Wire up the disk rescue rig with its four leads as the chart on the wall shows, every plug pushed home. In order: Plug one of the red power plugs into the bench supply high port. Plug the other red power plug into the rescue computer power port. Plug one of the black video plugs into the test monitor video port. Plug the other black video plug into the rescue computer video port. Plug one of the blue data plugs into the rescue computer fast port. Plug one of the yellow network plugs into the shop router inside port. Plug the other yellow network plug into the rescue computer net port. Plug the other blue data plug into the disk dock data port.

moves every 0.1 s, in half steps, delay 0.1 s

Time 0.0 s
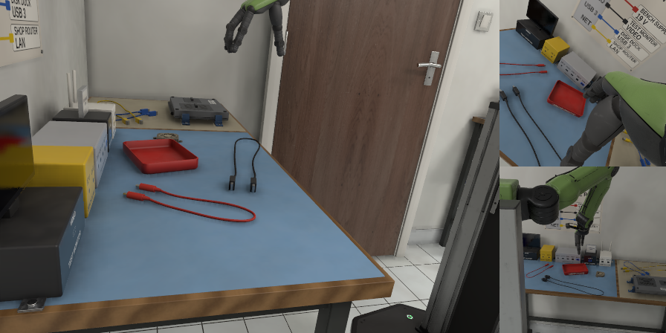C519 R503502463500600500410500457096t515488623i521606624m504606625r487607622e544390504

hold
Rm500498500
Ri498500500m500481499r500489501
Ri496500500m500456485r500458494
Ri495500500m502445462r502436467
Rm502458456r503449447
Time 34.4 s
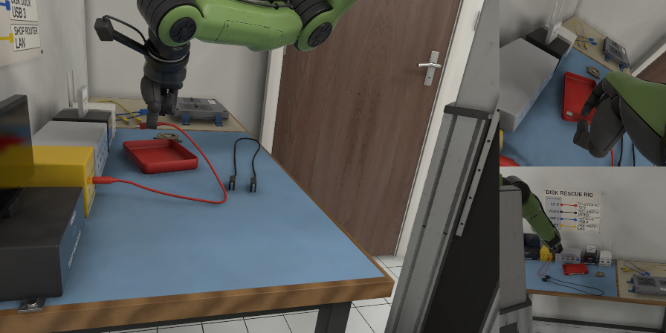C519 R460538408492600502482496598000t518535606i519555608m507545563r490542556e523486431

hold
hold
hold
hold
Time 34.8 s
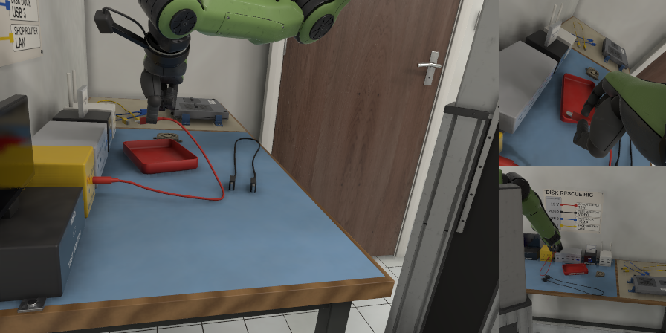C519 R460537408493600502482497598000t518535606i519556608m507545563r490542556e523483431

R499516497499510497500
R496534494498516495500
R483558490491510500500
R469572490485498508500
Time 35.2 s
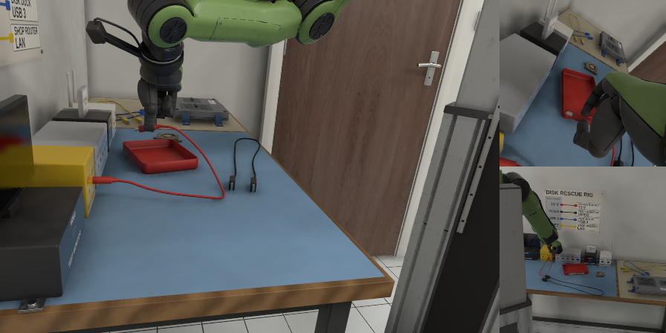C519 R459541407495600501489498599000t518535606i519556608m507545563r490542556e523483427

R459570494482488516500
R454556494479482521500
R463542494482484520500
R477530494486488516500
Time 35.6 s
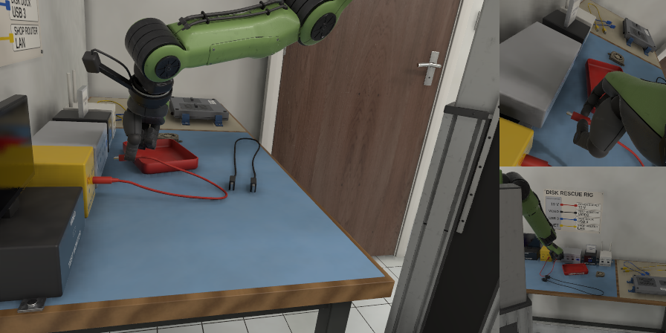C519 R450555406484598487480510598000t518535606i519555608m507545563r490542556e523484425

R487516494
hold
hold
hold
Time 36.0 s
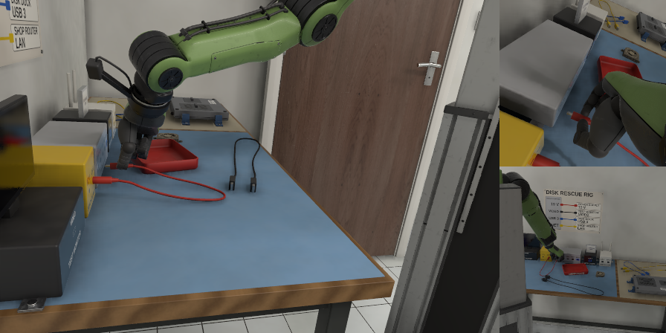C519 R448558405480596482476513596000t518535606i519555608m507545563r490542556e523484425

hold
hold
R500500500
R499500502
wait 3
R497500497499500502500
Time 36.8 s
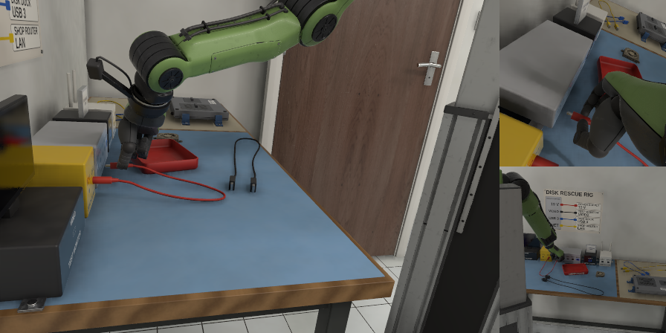C519 R447558405480596482476513596000t518535606i519555608m507545563r490542556e523484425

R492502494497500501500
R489502495
R489500495
R491500496
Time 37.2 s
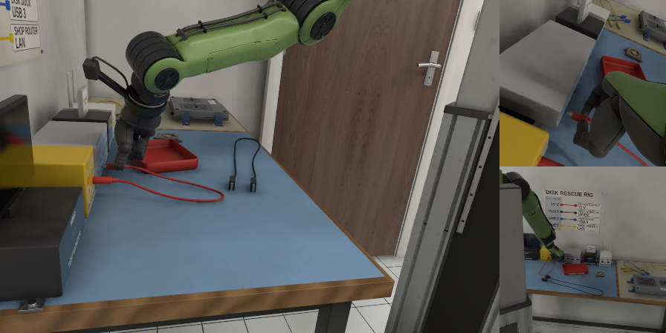C519 R446558404480596481476514596000t518535606i519555608m507545563r490542556e522483424

R493500497
R494500499500500500500
R494498499
hold
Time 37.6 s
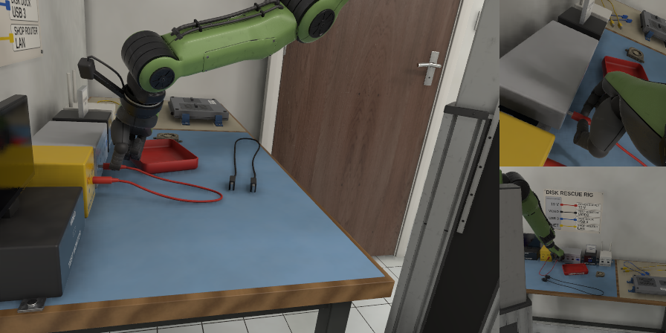C519 R445558404480596480476515596000t517536606i519556608m507545563r490542556e521483422

hold
R495498496t503517490i504482487r500501500
R494496495t504524484i506477480
R491496496t504525483i506476479
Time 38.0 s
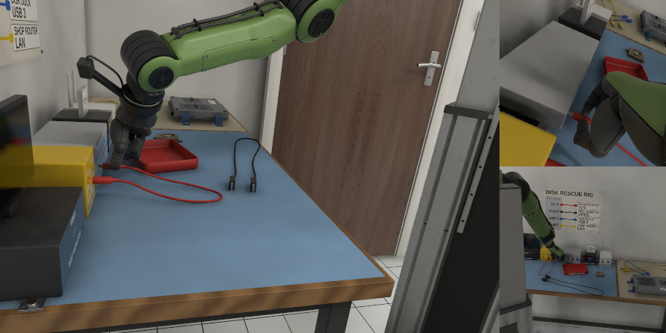C519 R444558403480596480476515596000t517536606i519555608m507545563r490543556e521483422

R490496498t504526482i506475479
R489498495499500502500m500500499
R489500495497500501500
R488500492
